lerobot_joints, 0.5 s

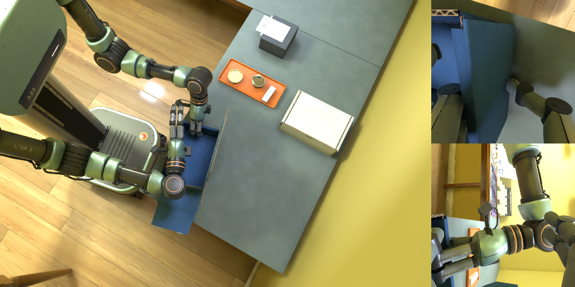R joints 23 -9 64 76 -104 -93, 465 64 168, -31 95 -9, -3 8 100, 125, tips 0 -82 137, 12 60 147, -12 60 147. L joints 15 -9 86 14 -95 -82, 516 89 25, 8 -39 -92, -6 92 -39, 6, tips 0 12 144, 12 -11 146, -12 -11 146. Torso joints 759. Base. Camera 713 -255 1198, -10 26 -96, 94 34 -1
{"right_j1.pos": 23.3, "right_j2.pos": -9.5, "right_j3.pos": 64.4, "right_j4.pos": 75.7, "right_j5.pos": -103.8, "right_j6.pos": -93.3, "right_grip.pos": 99, "right_thumb_x.pos": 0.0, "right_thumb_y.pos": -82.2, "right_thumb_z.pos": 137.1, "right_index_x.pos": 11.5, "right_index_y.pos": 59.8, "right_index_z.pos": 147.1, "right_middle_x.pos": -11.5, "right_middle_y.pos": 60.1, "right_middle_z.pos": 146.8, "left_j1.pos": 14.8, "left_j2.pos": -9.2, "left_j3.pos": 86.4, "left_j4.pos": 13.6, "left_j5.pos": -95.3, "left_j6.pos": -81.6, "left_grip.pos": 5, "left_thumb_x.pos": 0.0, "left_thumb_y.pos": 11.9, "left_thumb_z.pos": 143.9, "left_index_x.pos": 11.5, "left_index_y.pos": -11.0, "left_index_z.pos": 146.1, "left_middle_x.pos": -11.5, "left_middle_y.pos": -11.3, "left_middle_z.pos": 146.3, "t1.pos": 758.7, "forward.pos": 0.0, "left.pos": 0.0, "turn_left.pos": 0.0}

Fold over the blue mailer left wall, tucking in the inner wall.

{"right_j1.pos": 24.7, "right_j2.pos": 4.1, "right_j3.pos": 65.5, "right_j4.pos": 88.4, "right_j5.pos": -109.8, "right_j6.pos": -91.8, "right_grip.pos": 83, "right_thumb_x.pos": 0.0, "right_thumb_y.pos": -62.2, "right_thumb_z.pos": 145.1, "right_index_x.pos": 11.5, "right_index_y.pos": 60.2, "right_index_z.pos": 147.0, "right_middle_x.pos": -11.5, "right_middle_y.pos": 60.9, "right_middle_z.pos": 147.3, "left_j1.pos": 18.2, "left_j2.pos": -3.3, "left_j3.pos": 82.2, "left_j4.pos": 19.5, "left_j5.pos": -94.5, "left_j6.pos": -82.0, "left_grip.pos": 0, "left_thumb_x.pos": 0.0, "left_thumb_y.pos": 5.9, "left_thumb_z.pos": 141.7, "left_index_x.pos": 11.5, "left_index_y.pos": -4.1, "left_index_z.pos": 143.3, "left_middle_x.pos": -11.5, "left_middle_y.pos": -4.1, "left_middle_z.pos": 143.3, "t1.pos": 759.1, "forward.pos": 0.0, "left.pos": -0.1, "turn_left.pos": 0.0}
